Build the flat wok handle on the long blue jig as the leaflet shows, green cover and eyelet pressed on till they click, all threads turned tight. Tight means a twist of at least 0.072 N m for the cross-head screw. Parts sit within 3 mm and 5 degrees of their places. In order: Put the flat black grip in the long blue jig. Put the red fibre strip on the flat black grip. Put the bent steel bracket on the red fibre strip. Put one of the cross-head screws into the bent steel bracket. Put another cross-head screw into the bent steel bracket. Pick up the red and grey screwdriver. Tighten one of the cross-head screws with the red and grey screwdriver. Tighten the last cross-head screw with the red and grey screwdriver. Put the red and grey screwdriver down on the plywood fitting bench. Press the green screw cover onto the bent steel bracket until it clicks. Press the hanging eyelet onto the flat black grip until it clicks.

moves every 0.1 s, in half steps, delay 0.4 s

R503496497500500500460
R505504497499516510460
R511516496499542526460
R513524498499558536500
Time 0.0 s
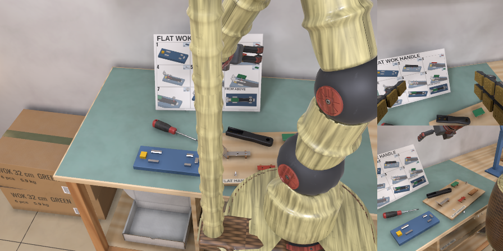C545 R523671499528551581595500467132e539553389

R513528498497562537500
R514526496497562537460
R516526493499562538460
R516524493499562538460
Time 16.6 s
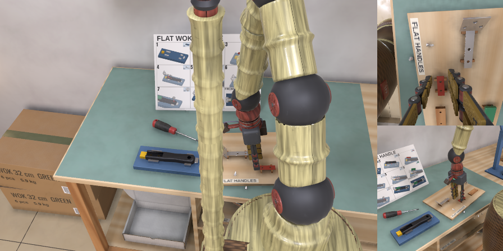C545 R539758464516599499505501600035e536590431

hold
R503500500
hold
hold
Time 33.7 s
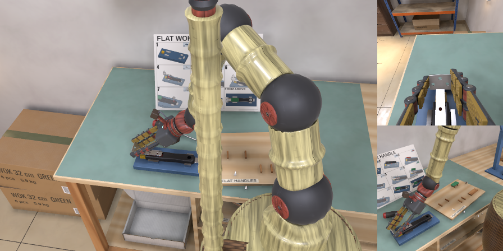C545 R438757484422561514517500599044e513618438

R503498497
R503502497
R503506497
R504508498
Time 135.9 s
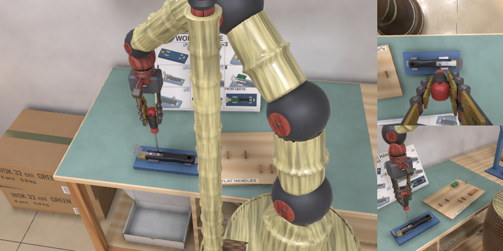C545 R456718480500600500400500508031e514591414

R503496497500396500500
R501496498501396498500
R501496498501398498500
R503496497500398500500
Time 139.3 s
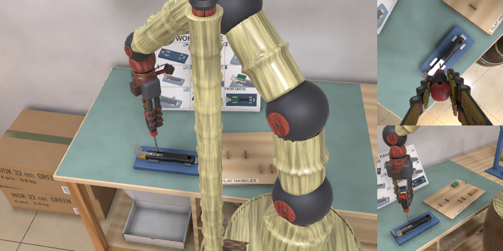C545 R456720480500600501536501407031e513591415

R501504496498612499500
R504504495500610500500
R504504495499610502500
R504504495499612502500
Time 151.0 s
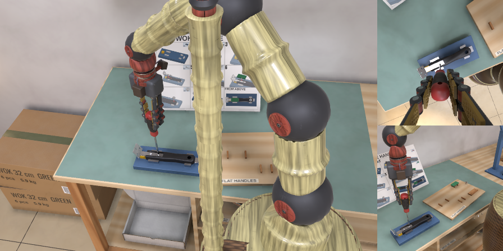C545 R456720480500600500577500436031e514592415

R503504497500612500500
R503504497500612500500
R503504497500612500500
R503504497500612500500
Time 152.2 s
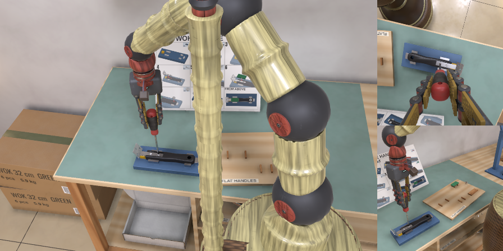C545 R456720480500600500401500514031e514592415

R501504496500612500500
R501504496500612500500
R503504497499604502500
R503504497499566502500
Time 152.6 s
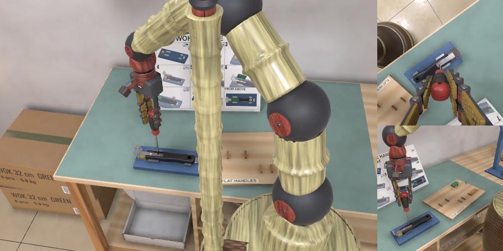C545 R456720480500600500435500576031e514592415

hold
hold
R501504496500502500500
Re491496508
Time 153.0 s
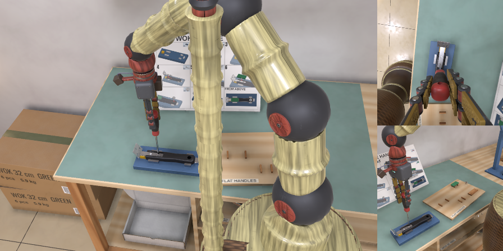C545 R456721480500600500509500600031e513592415

hold
hold
R503494497
R503486497499492502500
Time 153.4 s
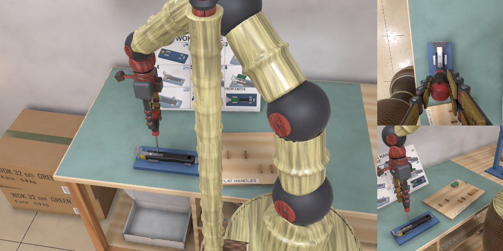C545 R456721480500600500520500598031e513592415

R503484497499454502500
R503488497500414500500
R503494497500394500500
R501496498500390500500
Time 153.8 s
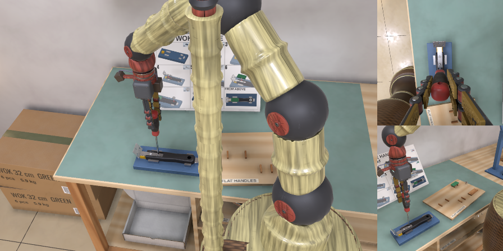C545 R456720480500600500519500598031e514591415

R501496498500390500500
R501496498502392501500
R501496498502392501500
R503496497500390500500
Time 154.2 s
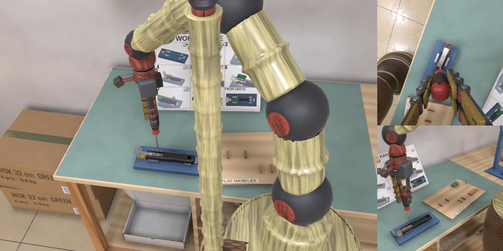C545 R456719480500600500466500594031e514591415

R503496497500390500500
R501496498500390500500
R501496498500390500500
R501496498500390500500
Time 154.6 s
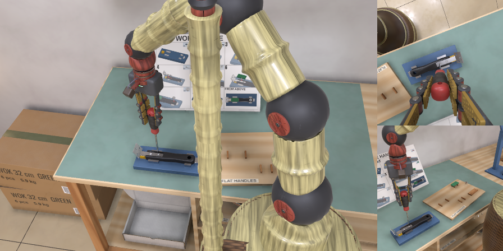C545 R456719480500600500408500540031e514591414

R503496497500390500500
R503496497500390500500
R501496498500390500500
R500496497502390501500
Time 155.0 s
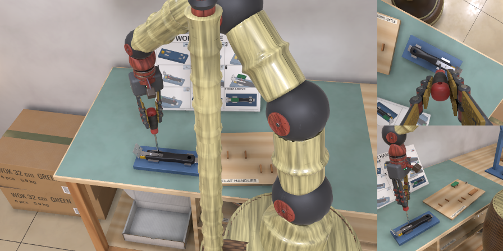C545 R456719480500600500413500450031e514591415

R500496497502390501500
R503496497500390500500
R503496497500390500500
R501496498500390500500
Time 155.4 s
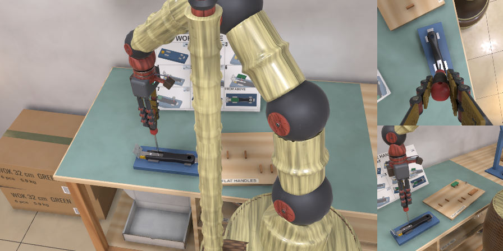C545 R456719480500600500468500405031e514591415

R501496498502390501500
R503496497502390501500
R503496497500390500500
R501496498500398500500
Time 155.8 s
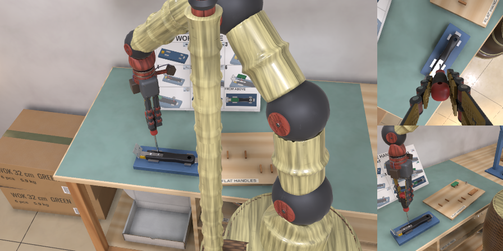C545 R456719480500600500557500418031e514591414

R501506498500436500500
R503514497500484500500
R503510497500542500500
R503506497500588500500
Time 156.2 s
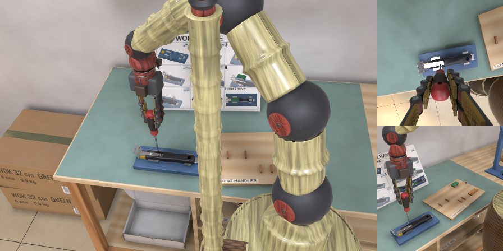C545 R456719480500600500599500486031e514591414

R503506497500608500500
R503504497500612500500
R503504497500612500500
R503504497500612500500
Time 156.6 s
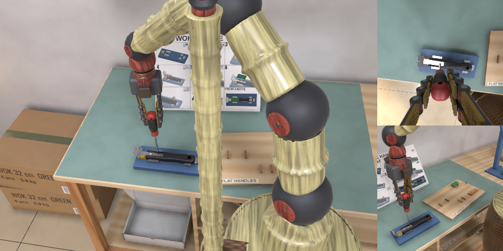C545 R456720480500600500598500482031e513592415

R503504497500612500500
R503504497500612500500
R503504497500612500500
R503504497500612500500
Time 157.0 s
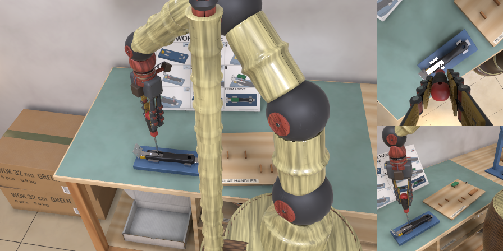C545 R456721480500600500562500422031e513592415

R503504497500612500500
R503504497500612500500
R504504495500612500500
R504504495500612500500
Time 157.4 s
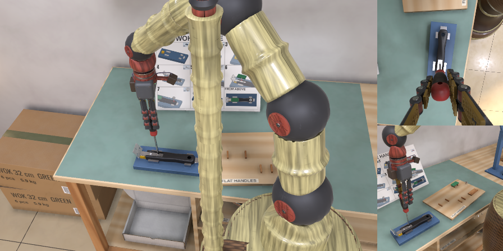C545 R456721480500600500484500401031e513592415

R504504495500612500500
R503504497500610500500
R503504497498612499500
R503504497498612499500
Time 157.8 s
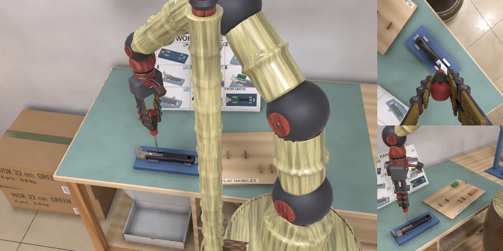C545 R456721480500600500417500445031e513592415

R504504495500612500500
R504504495500612500500
R502504494500612500500
R501504496500612500500
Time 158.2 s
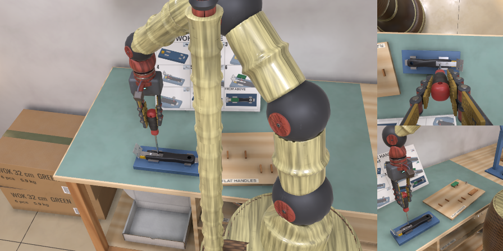C545 R456721480500600500403500523031e513592415

R503504497500612500500
R503504497499604502500
R503504497499566502500
Re491496508
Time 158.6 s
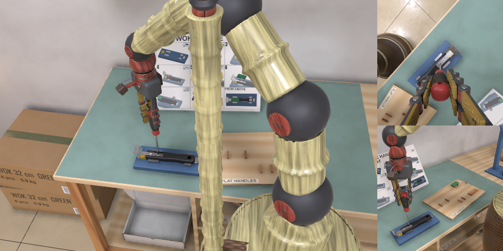C545 R456721480500600500451500587031e513592415

R501504496500506500500
hold
hold
R504494495
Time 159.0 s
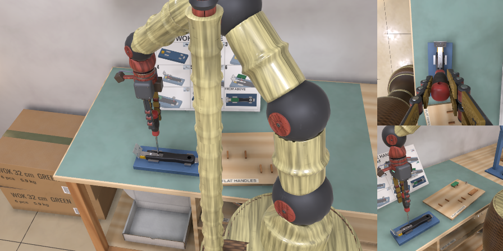C545 R456721480500600500519500598031e513592415

R504486495499492502500
R503484497499454502500
R503488497500414500500
R501494498500394500500
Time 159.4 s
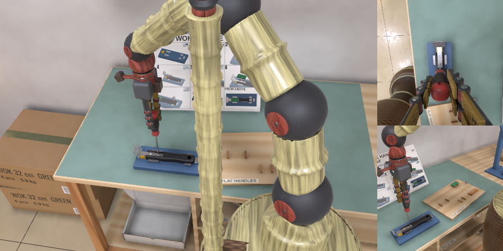C545 R456721480501600500520500598031e513592415

R501496498500390500500
R501496498500390500500
R503496497500390500500
R503496497500390500500
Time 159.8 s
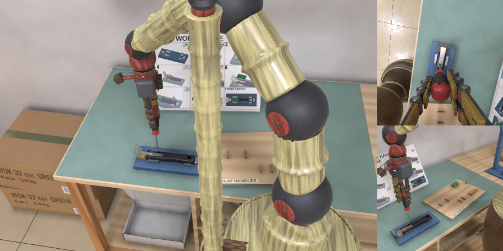C545 R456719480500600500486500599031e514591415

R501496498500390500500
R501496498500390500500
R501496498500392500500
R501496498499392502500
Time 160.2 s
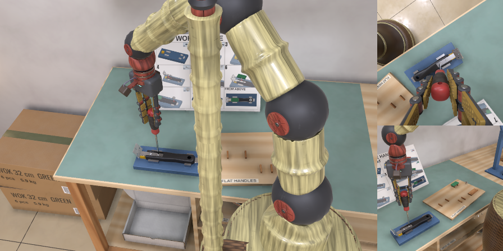C545 R456719480500600500418500557031e514591415

R501494498499390502500
R503496497502390501500
R503496497502390501500
R501496496500390500500
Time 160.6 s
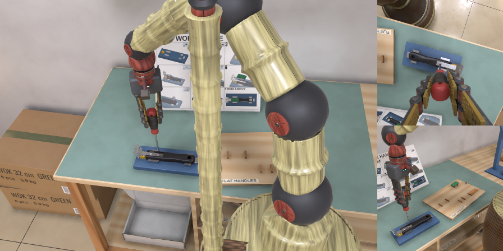C545 R456719480500600500405500469031e514591415

R501496498500390500500
R501496498502390501500
R501496498502390501500
R503496497500390500500
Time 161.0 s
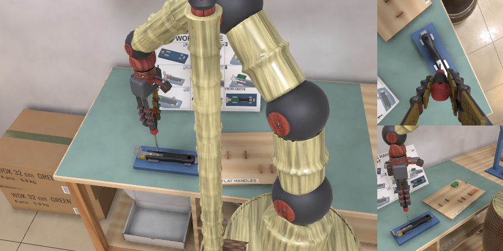C545 R456719480500600500458500409031e514591415

R501496498500390500500
R501496498502390501500
R503496497502390501500
R501496496500390500500
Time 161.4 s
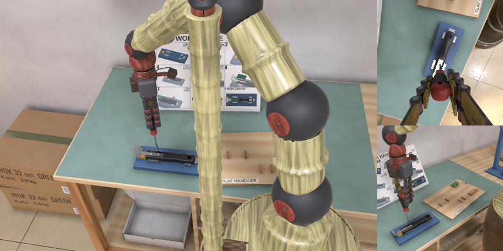C545 R456719480500600500529500404031e514591414

R500498497500398500500
R501506498500436500500
R503514497500484500500
R503510497500542500500
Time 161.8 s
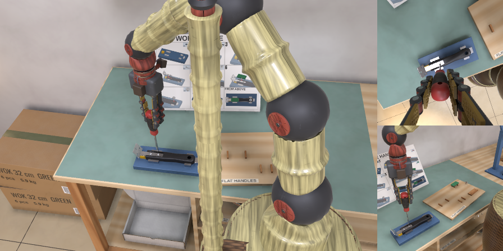C545 R456719480500600500590500457031e514591414

R503506497502588501500
R503506497500608500500
R501504498500610500500
R503504497500612500500
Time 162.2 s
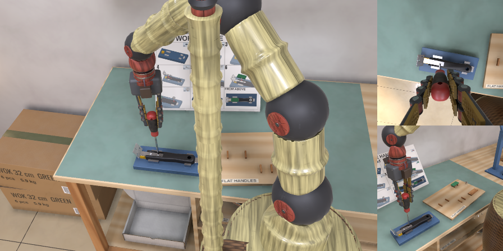C545 R456720480500600500600500499031e513592415

R503504497500612500500
R503504497500612500500
R503504497500612500500
R503504497500612500500
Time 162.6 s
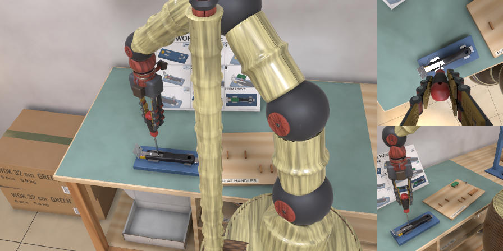C545 R456721480500600500570500429031e513592415

R504504495500612500500
R504504495500612500500
R504504495500612500500
R503504497500612500500
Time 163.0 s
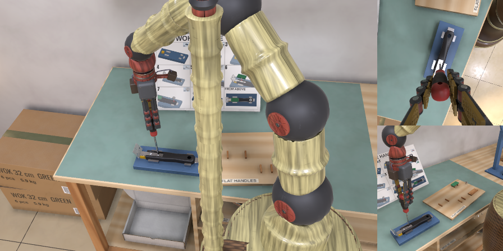C545 R456721480500600500495500400031e513592415

R503504497500612500500
R503504497500612500500
R504504495500612500500
R504504495499612502500
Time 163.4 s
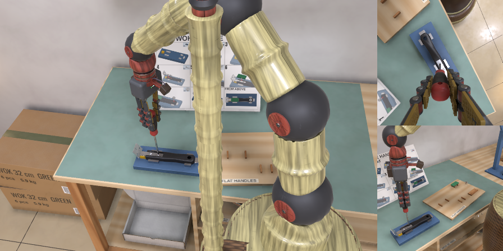C545 R456721480500600500430500429031e513592415

R504504495499612502500
R503504497500612500500
R501504496500612500500
R501504496500612500500
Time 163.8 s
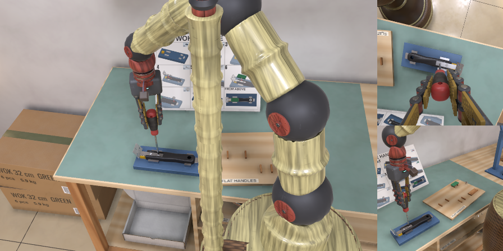C545 R456721480500600500401500513031e513592415

R504504495499612502500
R504504495499612502500
R503504497499604502500
R501504496500566500500
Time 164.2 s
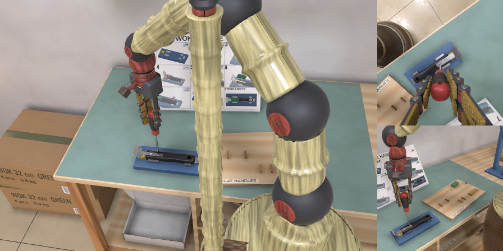C545 R456721480500600500434500576031e513592415

hold
hold
R503504497499502502500
hold
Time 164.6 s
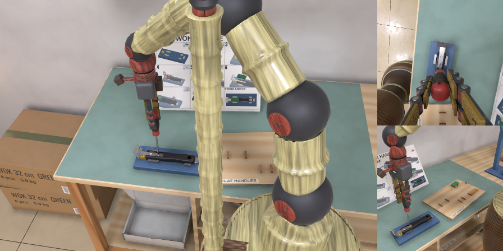C545 R456721480500600500509500600031e513592415

R503502497
R504494495
R502486494500494500500
R501484496500454500500
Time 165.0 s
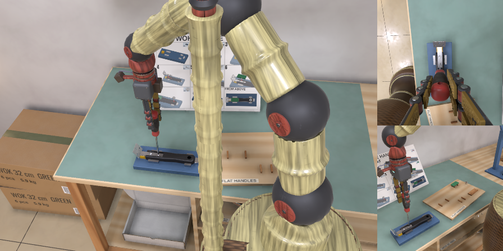C545 R456721480500600500520500598031e513592415

R501488498500412500500
R504496498499394502500
R503498497499392502500
R503496497500390500500
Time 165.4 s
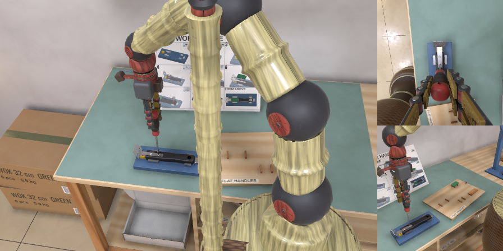C545 R456720480500600500514500599031e514591414

R501494498500390500500
R501494498500390500500
R501496498502390501500
R503498497502390501500
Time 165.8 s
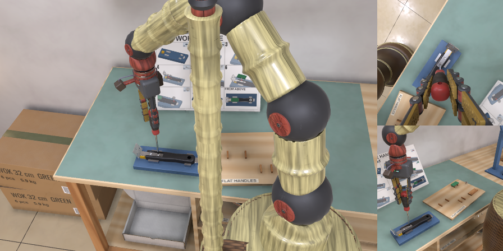C545 R456720480500600499448500585031e514591415

R503496497500390500500
R501496498500390500500
R501496498500390500500
R501496498500390500500
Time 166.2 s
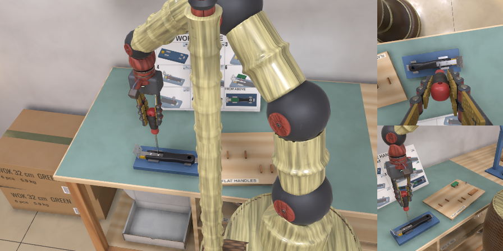C545 R456719480500600500402500519031e514591414

R500494497502390501500
R501496496502390501500
R503496497500390500500
R501496498500392500500
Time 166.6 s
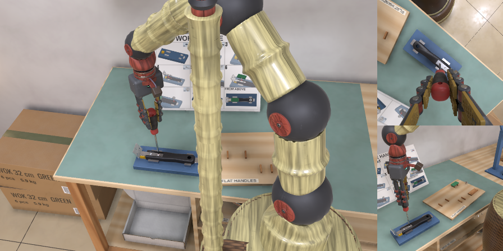C545 R456719480500600500426500433031e514592415

R501496498500392500500
R503496497502390501500
R503496497502390501500
R501496498500390500500
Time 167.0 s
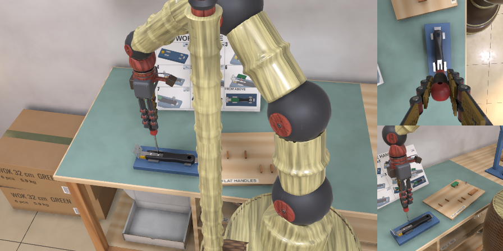C545 R456719480500600500489500401031e514591414

R501496498500390500500
R501496498500390500500
R503498497502398501500
R503506497502436501500
